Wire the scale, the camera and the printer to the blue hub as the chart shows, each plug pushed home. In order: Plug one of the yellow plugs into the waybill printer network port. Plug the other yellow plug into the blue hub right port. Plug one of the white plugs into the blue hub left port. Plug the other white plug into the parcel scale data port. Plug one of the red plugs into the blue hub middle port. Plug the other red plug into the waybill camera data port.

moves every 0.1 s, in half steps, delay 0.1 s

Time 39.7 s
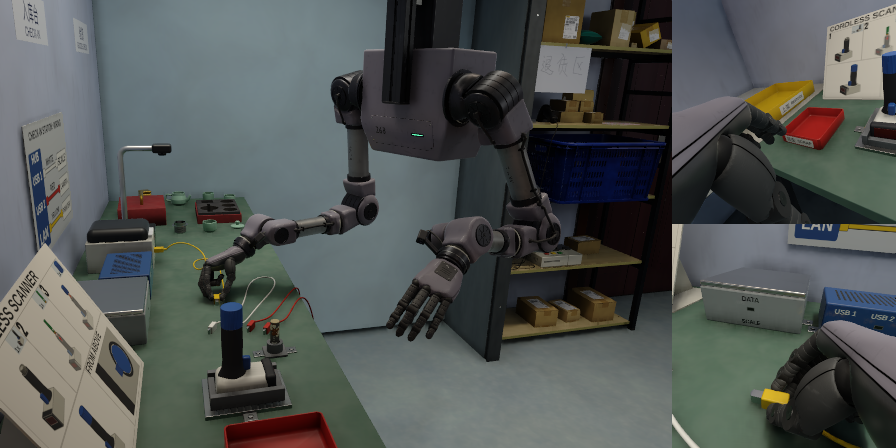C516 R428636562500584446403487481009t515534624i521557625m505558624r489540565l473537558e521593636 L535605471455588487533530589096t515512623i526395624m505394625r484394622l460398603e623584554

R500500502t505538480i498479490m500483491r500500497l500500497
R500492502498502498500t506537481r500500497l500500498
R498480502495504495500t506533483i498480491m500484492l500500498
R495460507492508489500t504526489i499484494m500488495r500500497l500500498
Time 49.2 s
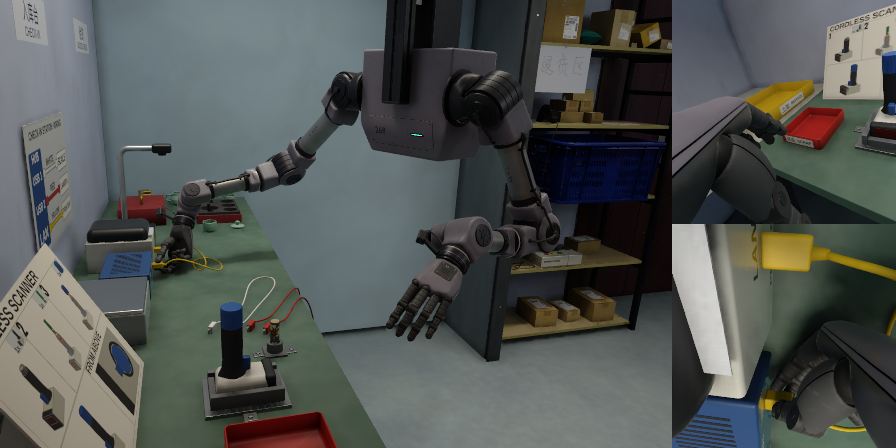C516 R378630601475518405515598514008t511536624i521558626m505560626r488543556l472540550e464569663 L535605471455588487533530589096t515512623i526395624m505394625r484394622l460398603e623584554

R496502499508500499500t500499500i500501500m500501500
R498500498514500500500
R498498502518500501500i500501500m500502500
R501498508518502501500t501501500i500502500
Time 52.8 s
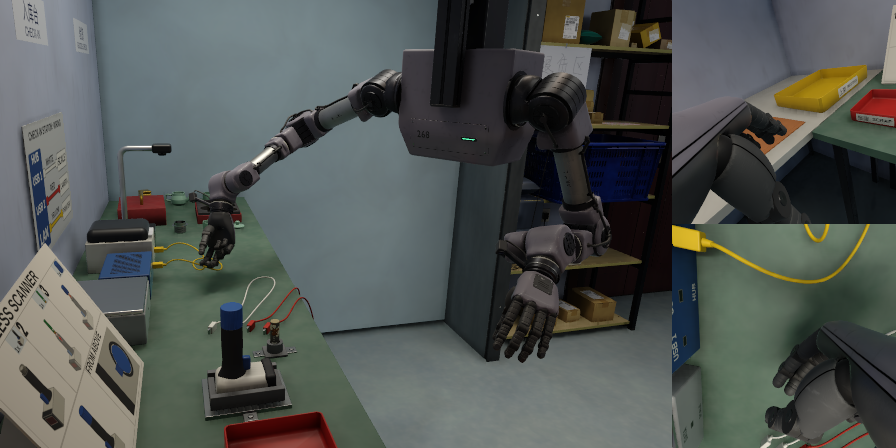C516 R417615578487532406512594531020t515529624i522564625m505565625r489540566l473538559e476539665 L576605456457588481521530593096t515512623i526395624m505394625r484394622l460398603e652584551

R506498487506494511500
R512498476509488519500
R515498469512484524500
R516496463513484528500
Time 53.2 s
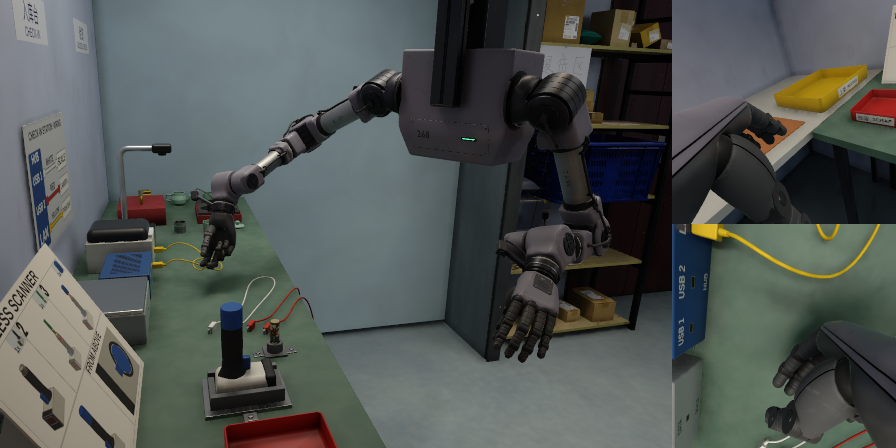C516 R419615572491538408494592539020t515529624i522564625m505565625r489540566l473538559e479546664 L576605456457588481521530593096t515512623i526395624m505394625r484394622l460398603e652584551

R516496463513484530500
R518496463513482530500
R518498464515482528500
R516498463515484530500
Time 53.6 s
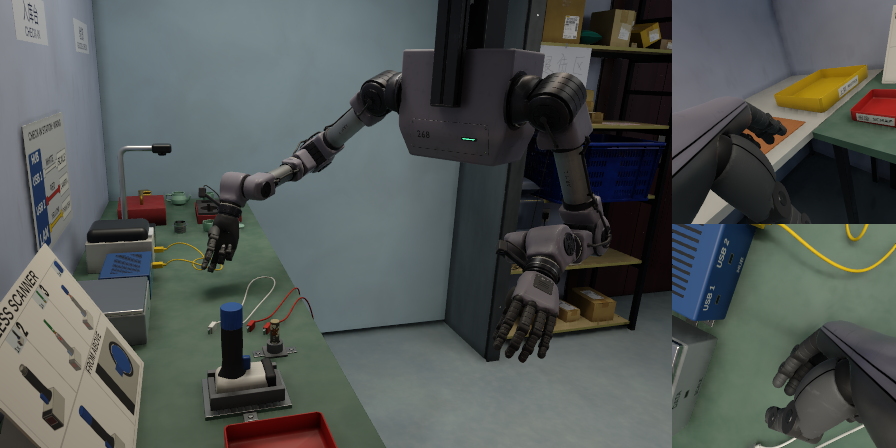C516 R423615565494546411471584545020t515529624i522564625m505565625r489540566l473538559e488562658 L576605456457588481521530593096t515512623i526395624m505394625r484394622l460398603e652584551

R516500463513484528500
R516502463513482528500
R516502465513482530500
R516502465513484530500
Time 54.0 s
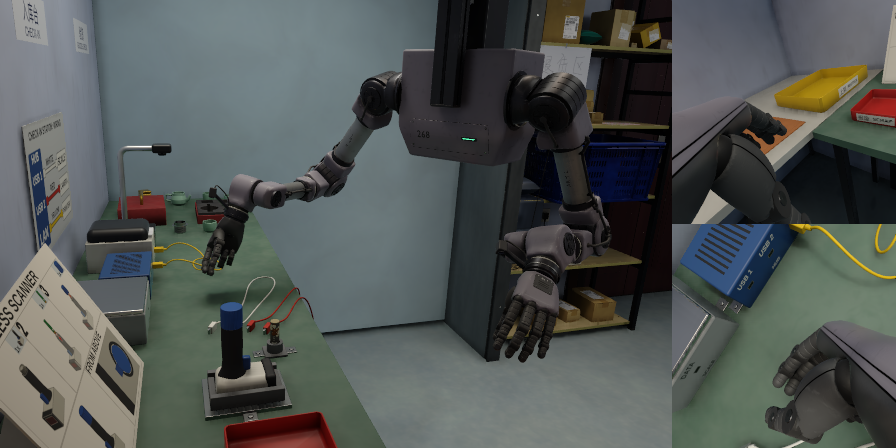C516 R426615558495553416448571548020t515529624i522564625m505565625r489540566l473538559e499577646 L576605456457588481521530593096t515512623i526395624m505394625r484394622l460398603e652584551

R516504465513484530500
R516506465513484528500
R516506465513484528500
R516508465515482530500
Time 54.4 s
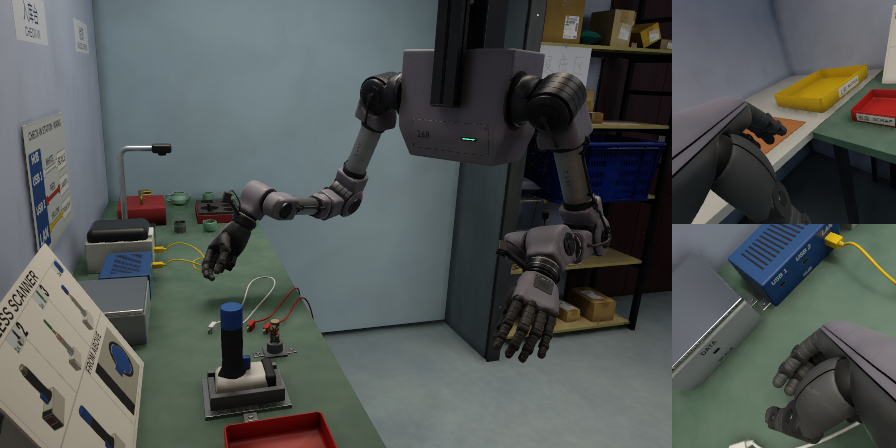C516 R430616550493561421428552546020t515529624i522564625m505565625r489540566l473538559e511588632 L576605456457588481521530593096t515512623i526395624m505394625r484394622l460398603e652584551

R517508467515482530500
R517510467513484528500
R518512464513484528500
R518512464513484530500
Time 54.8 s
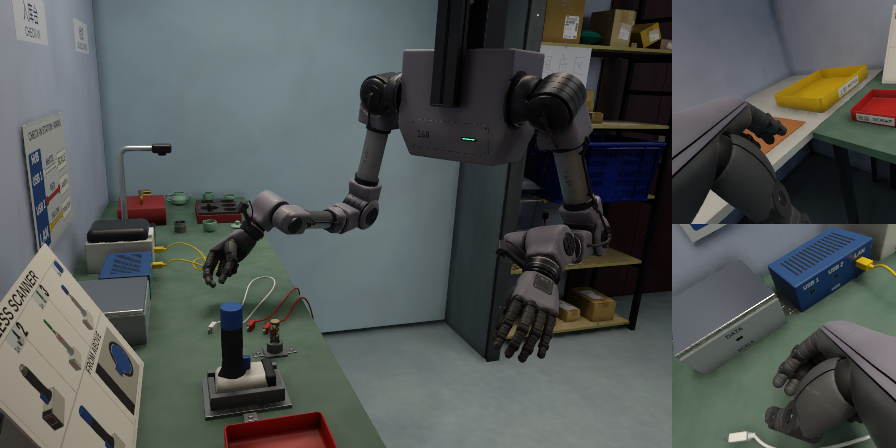C516 R433619543489567427413529540020t515529624i522564625m505565625r489540566l473538559e523592620 L576605456457588481521530593096t515512623i526395624m505394625r484394622l460398603e652584551

R516512465513482530500
R517512467513482528500
R517512467513484528500
R515514469513484526500
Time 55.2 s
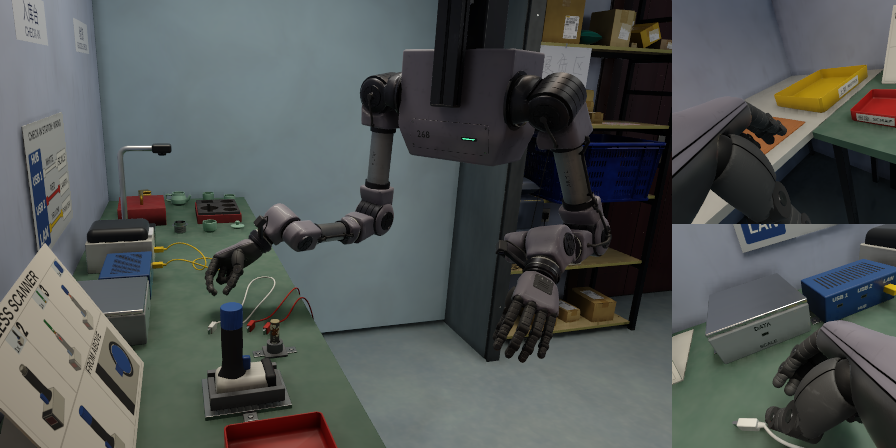C516 R437621536483572433405505530020t515529624i522564625m505565625r489540566l473538559e532594612 L576605456457588481521530593096t515512623i526395624m505394625r484394622l460398603e652584551

R515514471510486525500
R511508480507490519500
R508506487504492512500
hold
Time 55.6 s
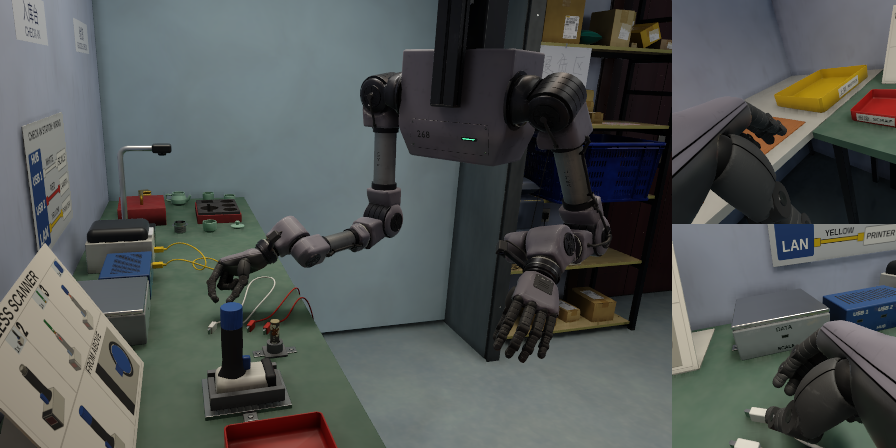C516 R439624531478573436403489521020t515529624i522564625m505565625r489540566l473538559e536594608 L576605456457588481521530593096t515512623i526395624m505394625r484394622l460398603e652584551

hold
R500500500500500500500
hold
R500502498
R497506494504502499500
R494512487510502498500
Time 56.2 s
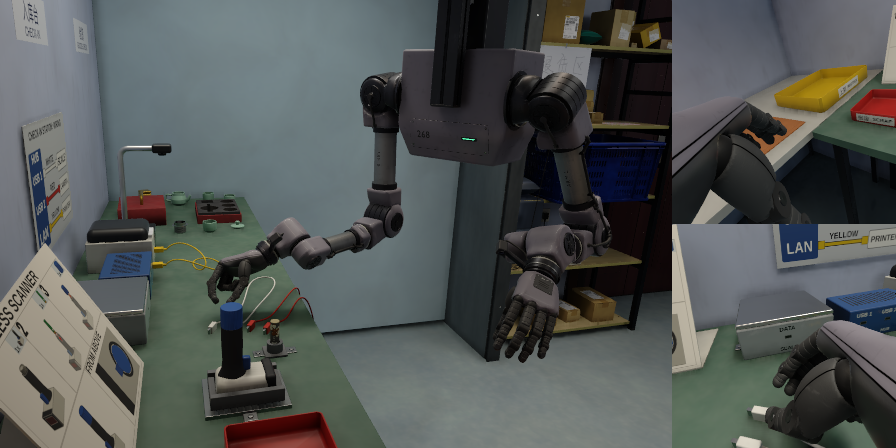C516 R439624530478574436403489521020t515529624i522564625m505565625r489540566l473538559e536594607 L576605456457588481521530593096t515512623i526395624m505394625r484394622l460398603e652584551

R488522478516504497500
R486530474518504499500
R488532476516504499500
R493532481514502498500
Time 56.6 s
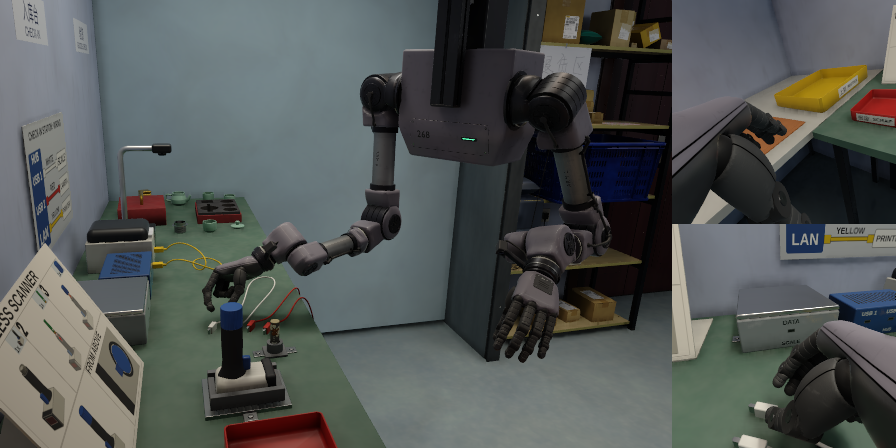C516 R436631525477581447403488522020t515529624i522564625m505565625r489540566l473538559e533594599 L576605456457588481521530593096t515512623i526395624m505394625r484394622l460398603e652584551

R496528487508502499500
R497522492504502499500
R497516496
R498510498
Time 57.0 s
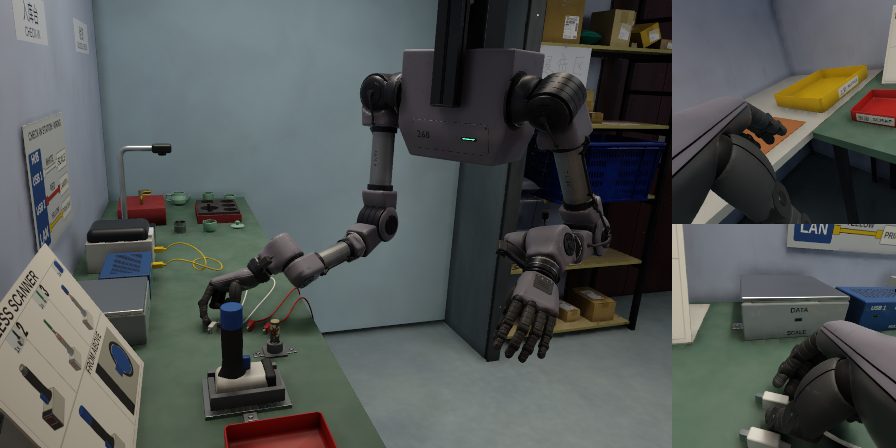C516 R435635524478584450403488523020t515529624i522564625m505565625r489540566l473538559e531593596 L576605456457588481521530593096t515512623i526395624m505394625r484394622l460398603e652584551

R500504500
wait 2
R500502500
Rt500501500i500498500m500498500
Rt500504500i500495500m500495500
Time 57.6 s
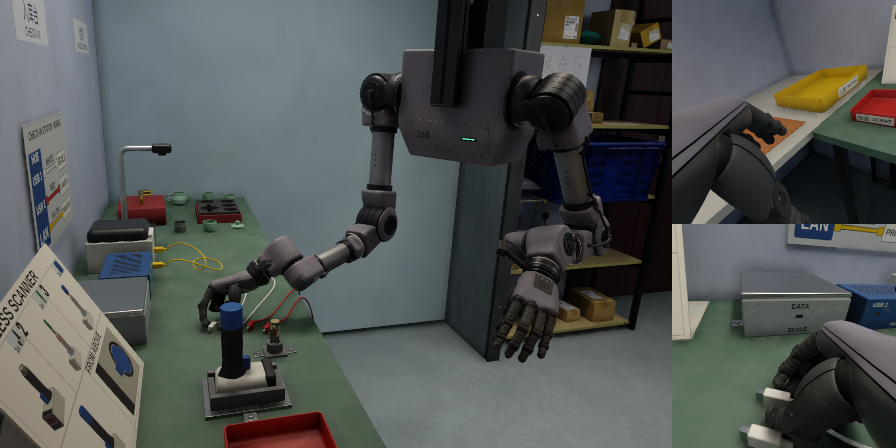C516 R435636523478584450403488523020t515529624i522564625m505564625r489540566l473538559e531593596 L576605456457588481521530593096t515512623i526395624m505394625r484394622l460398603e652584551

Ri500495500
Rt500504500i499494500m500495500
Rt500504500i499494500m500495500
Rt500504500i499494500m500494500
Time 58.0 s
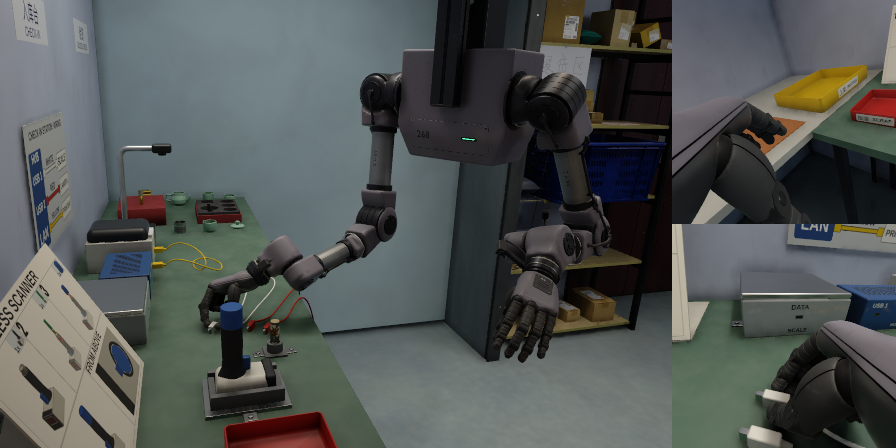C516 R435636523477584450403487523010t515534624i521558626m505560626r489540566l473538559e531593596 L575605456457588481521530593096t515512623i526395624m505394625r484394622l460398603e652584551

Rt500499500i500499500m500494500
Rt500502499i500497499m500498499
Rt502517494i499490496m500493496r500500499l500500499
Rt504532486i499483493m500487492r500500497l500500497
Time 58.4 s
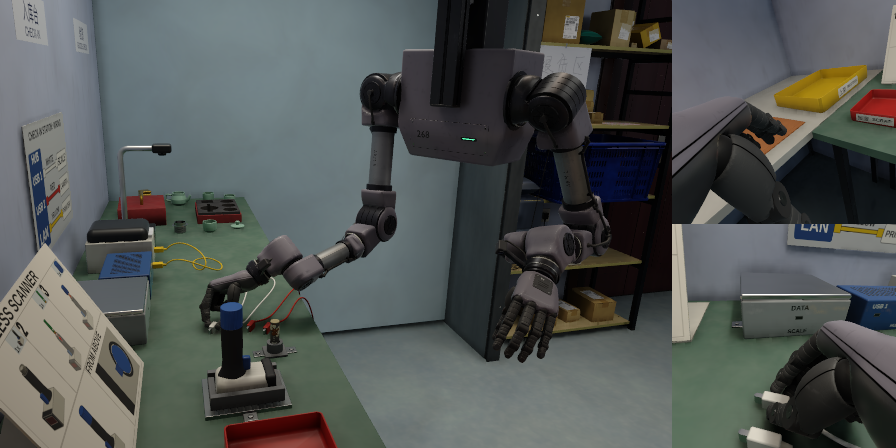C516 R435636523477584450403487523006t515535624i521556626m505557625r489540565l473538559e531593596 L576605456457588481521530593096t515512623i526395624m505394625r484394622l460398603e652584551

R502502500t505540479i498478490m500482490
R502494502500500498500i498478489r500500497l500500498
R500482502497502496500t506537480r500500497l500500498
R495462509489506494500t505531485i498481491m500485492l500500498
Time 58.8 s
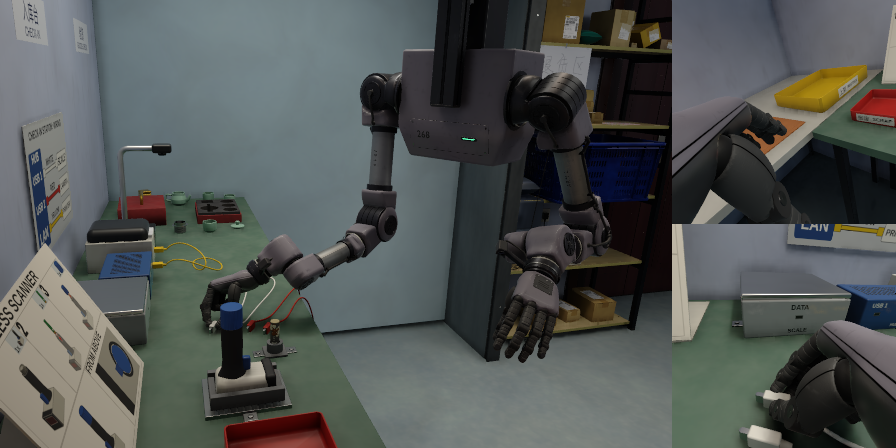C516 R435634524478584450403489523005t514536624i521555626m505557625r489540562l473538556e531593596 L576605456457588481521530593096t515512623i526395624m505394625r484394622l460398603e652584551

R490446516482508489500t505527489i499483493m500487494r500500497l500500498
R486442527479510485500l500501498
R485446531477510484500t505527488r500501497l500501498
R486458527482510487500
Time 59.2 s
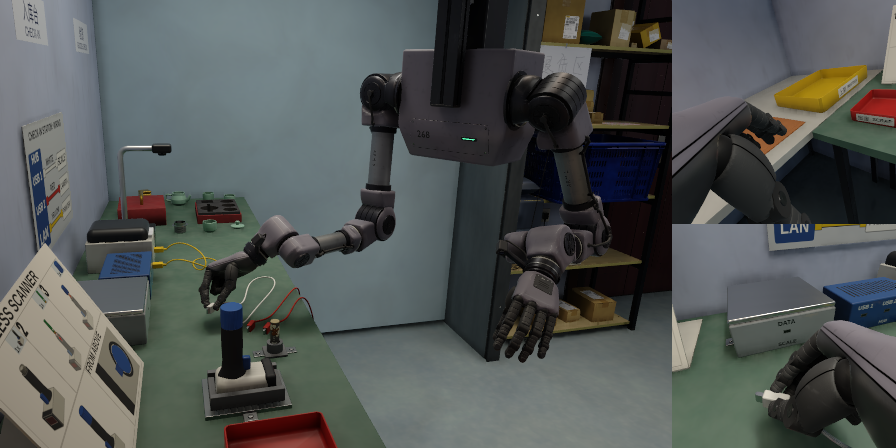C516 R433622528482577438405503531005t515536624i521556626m505556625r488541558l473539553e529594601 L576605456457588481521530593096t515512623i526395624m505394625r484394622l460398603e652584550

R491474518488506492500r500501498l500501498
R497488507
hold
R500500500500500500500r500501499l500501499
